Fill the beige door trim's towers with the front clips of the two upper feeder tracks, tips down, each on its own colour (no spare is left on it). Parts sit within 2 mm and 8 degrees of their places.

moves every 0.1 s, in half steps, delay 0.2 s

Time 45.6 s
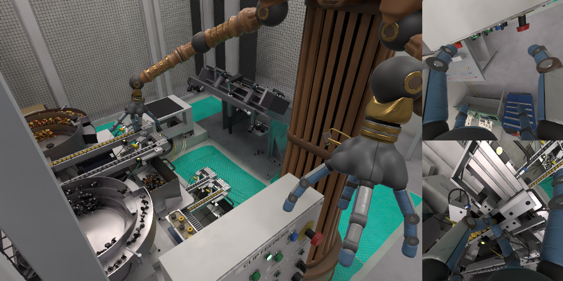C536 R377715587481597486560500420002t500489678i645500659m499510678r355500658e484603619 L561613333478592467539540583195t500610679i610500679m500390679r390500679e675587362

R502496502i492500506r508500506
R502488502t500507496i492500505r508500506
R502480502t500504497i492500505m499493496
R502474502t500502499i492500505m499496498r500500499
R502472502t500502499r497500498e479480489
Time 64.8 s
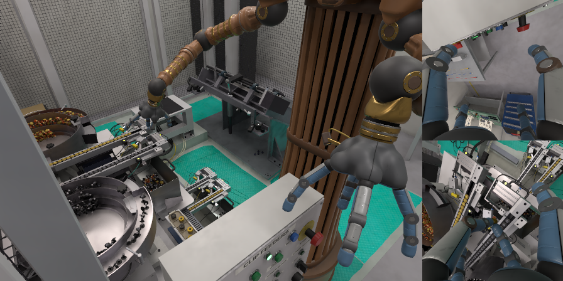C536 R409690551464589529534542416002t500489678i617500676m500510678r384500677e488601624 L561613333478592467539540583195t500610679i610500679m500390679r390500679e675587362

R562536421521490509500
R564542423513488506500
R561550427506488503500t500506497i499500501m500491495r501500500e473540406
R559554430502488500500t500503499i501500500m500495497r499500500
R558556432500488498500t500502499i505500498m500496498r494500497
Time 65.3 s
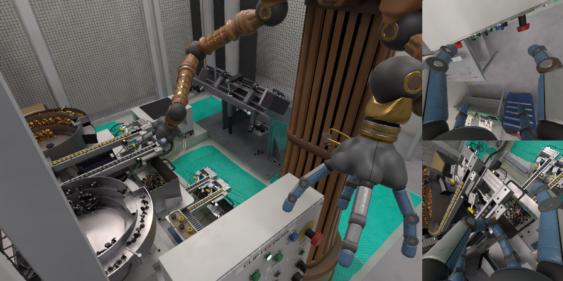C536 R425699529452578541538560430002t500489678i616500677m500510678r384500677e477609603 L561613333478592467539540583195t500610679i610500679m500390679r390500679e675587362

R559558431498488498500i508500496m500496497r492500496
R556558432498486500500i508500496r492500496
R557556430500486500500i506500496r494500497
R558556432500488500500i504500498r496500498
R558556432498488500500i503500498r497500498
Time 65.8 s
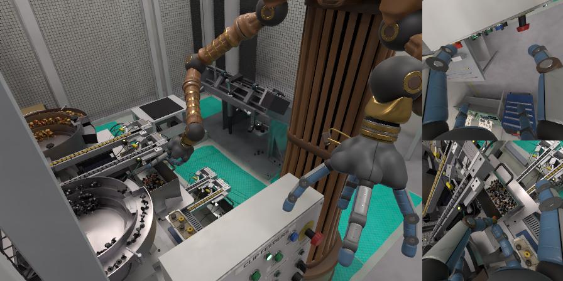C536 R442716507448578535547561436002t500489678i625500673m500510678r375500673e477623582 L561613333478592467539540583195t500610679i610500679m500390679r390500679e675587362

R556556432493488495500t500504498i501500500m500495497r499500499
R554554434487490490500t500503498m500495498
R552550438480490485500t500504498i498500501m500494497r501500501
R547548443474490479500t500505497i497500501m500493496r504500502
R540544448473492475500i496500502m500492495r507500504
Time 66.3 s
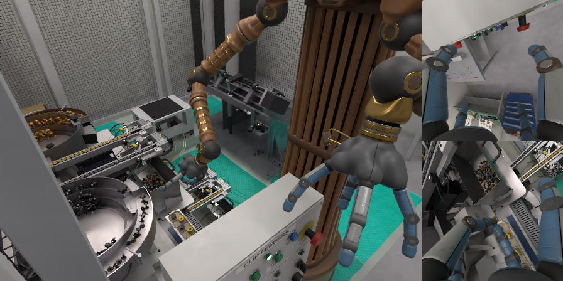C536 R456730488449582526555554437002t500489678i627500671m500510678r373500671e481631570 L561613333478592467539540583195t500610679i610500679m500390679r390500679e675587362

R534540452471494474500t500506496i493500503m500490494r507500504
R526540451471496474500t500507496i493500504m500489494r506500503
R521544446471496474500i494500503r505500502
R507550438471494474500
R496556433473496475500i498500501
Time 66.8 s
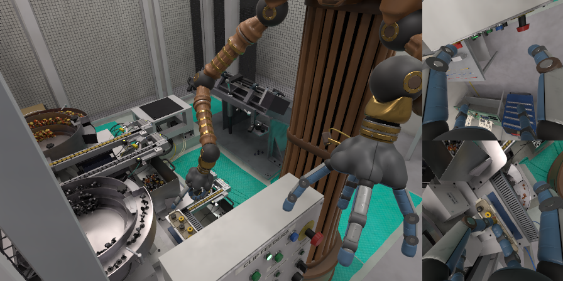C536 R467742472468595502568524430002t500489678i619500676m500510678r382500676e486636571 L561613333478592467539540583195t500610679i610500679m500390679r390500679e675587362

R484556432480498481500
R474552434487498490500
R472540448
R476526465494500499500
R486512484
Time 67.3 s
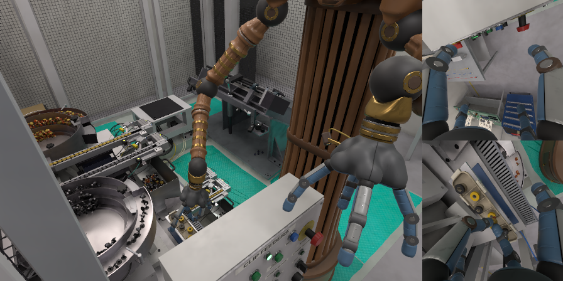C536 R464758451484598486572501430002t500489678i616500677m500510678r384500677e490641556 L561613333478592467539540583195t500610679i610500679m500390679r390500679e675587362

R492502499
Rt500506497i499500500m500491495r501500500
Rt500503498i501500499m500495497r499500500
Rt500502499i506500497m500496498r494500498
Ri509500496r491500496
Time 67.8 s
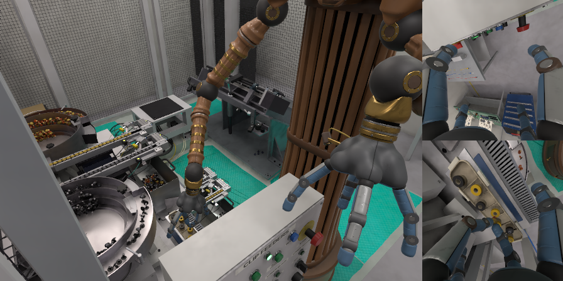C536 R462760449484597484571500430002t500489678i615500677m500510678r385500677e490641554 L561613333478592467539540583195t500610679i610500679m500390679r390500679e675587362

Ri508500496r492500496
R500498504i506500497r494500497
hold
Ri503500498r498500498
hold
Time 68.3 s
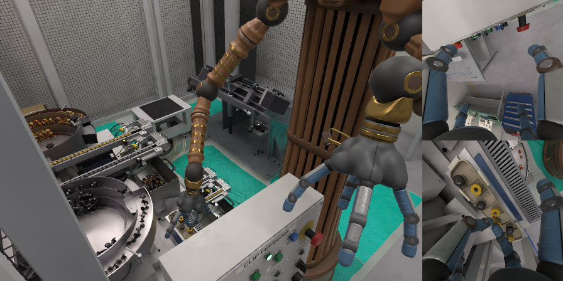C536 R462760448484597484571500430002t500489678i626500672m500510678r373500672e490641554 L561613333478592467539540583195t500610679i610500679m500390679r390500679e675587362

hold
R501506506
R501510508
R501510508
R501508506
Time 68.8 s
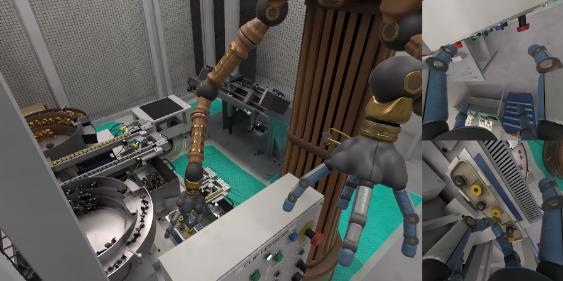C536 R462760449484597484571500430002t500489678i628500671m500510678r373500671e490641554 L561613333478592467539540583195t500610679i610500679m500390679r390500679e675587362

R502506504
R502506504
R500506504
R500504504
R502502504
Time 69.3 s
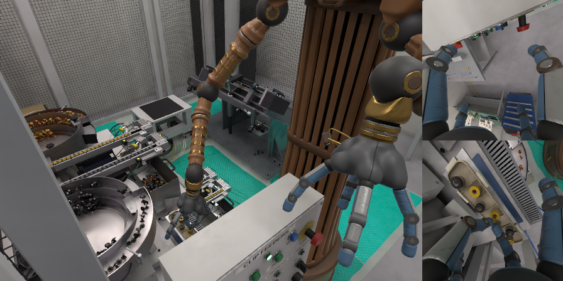C536 R462762449484597484571500430002t500489678i628500671m500510678r373500671e491642553 L561613333478592467539540583195t500610679i610500679m500390679r390500679e675587362

R502504504
R501506506
R501506506
R500506504
R500506504
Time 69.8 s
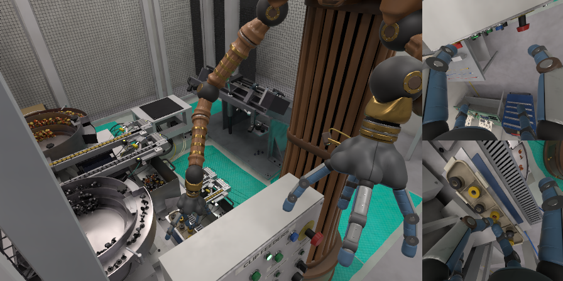C536 R462764449484597484571500430002t500489678i628500671m500510678r373500671e491642553 L561613333478592467539540583195t500610679i610500679m500390679r390500679e675587362

hold
R502502504
hold
hold
R501508506
R501514506
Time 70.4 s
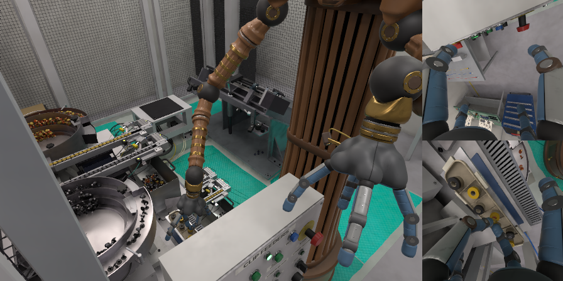C536 R462765449484597484571500430002t500489678i628500671m500510678r373500671e492642552 L561613333478592467539540583195t500610679i610500679m500390679r390500679e675587362

R502516504r499500500
R502514504
R501508506
R501506506i501500500
Rt500501499i505500497m500499498r496500497
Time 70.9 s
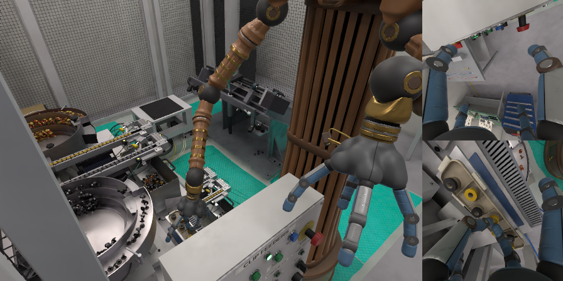C536 R462768449484597484572500430002t500489678i628500671m500510678r371500670e493643550 L561613333478592467539540583195t500610679i610500679m500390679r390500679e675587362

Rt500498500i512500492m500503500r488500492
Rt500495501i515500488m500506501r485500489
R501504506i512500490m500506501r487500490
Rt500494502i507500494m500506502r493500494
R501500508t500494502
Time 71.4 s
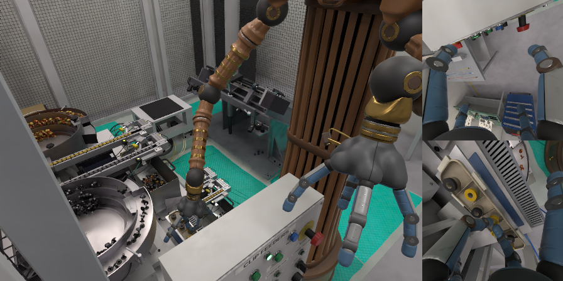C536 R462768449484597484572500430005t500488677i641500661m500512677r359500662e493643550 L561613333478592467539540583195t500610679i610500679m500390679r390500679e675587362

R501482508t500494502m500501500e485486476
R503462512t500495502e479482493
R517444530t500501500m500499500
R532438550
R534436569502500502500
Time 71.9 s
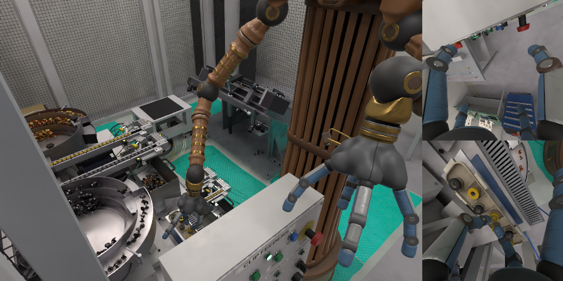C536 R463762450484597484571500430016t500481679i646500657m500517679r354500657e491642553 L561613333478592467539540583195t500610679i610500679m500390679r390500679e675587362

R529440578503502506500
R508442582506504515500
R488442583509506523500
R475448576513506528500
R468456567515506530500
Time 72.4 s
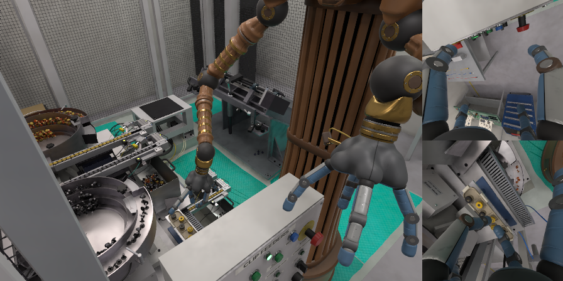C536 R469744469475596486570508429013t500483679i646500657m500516679r354500657e491639577 L561613333478592467539540583195t500610679i610500679m500390679r390500679e675587362

R463460560518508530500
R461462558520510531500
R457460559522510531500
R454456563523510529500
R449452568522510521500
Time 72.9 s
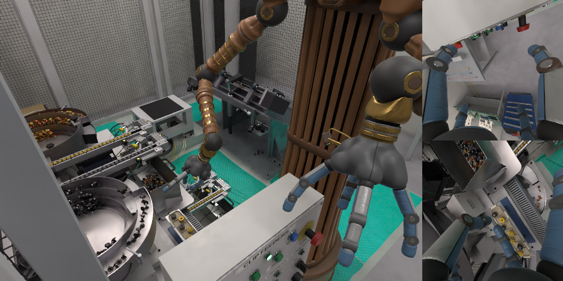C536 R459731487449586502558536427013t500484679i646500657m500516679r354500657e489634586 L561613333478592467539540583195t500610679i610500679m500390679r390500679e675587362

R443450572519510512500
R441448573514510502500
R441446575507510493500
R441446575498506484500
R441448575489504476500
